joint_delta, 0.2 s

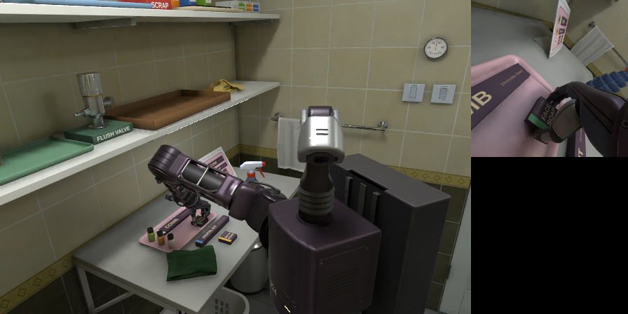R joints 116 43 122 91 1 15 -99, 139 -642 867, 0 0 -100, -77 -64 0, 48, tips 12 9 105, 20 69 105, 5 69 105, -9 35 48, -18 35 43. Torso joints 642. Base. Camera 368 444 1564, -32 -87 -37, -93 36 -4

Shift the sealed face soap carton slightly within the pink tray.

R500500500500500500500506t500496500i500504500m500504500r501500501l501499501 B500500500
